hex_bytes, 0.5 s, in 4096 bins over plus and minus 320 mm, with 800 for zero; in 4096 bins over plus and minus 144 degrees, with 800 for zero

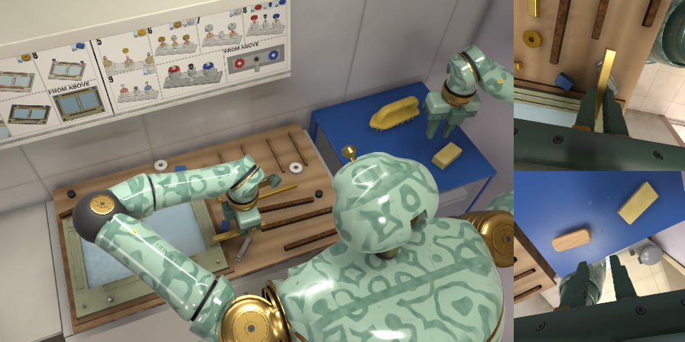R 452 878 764, 0 100 0, 99 0 11, 28. L -24 995 561, -2 100 -1, 35 0 -94, 11. Base. Camera 1938, 1 81 59, 100 -1 0

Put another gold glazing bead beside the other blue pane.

8007FE7FF800800800BE24DA7B684B8027F6800FFF800800800
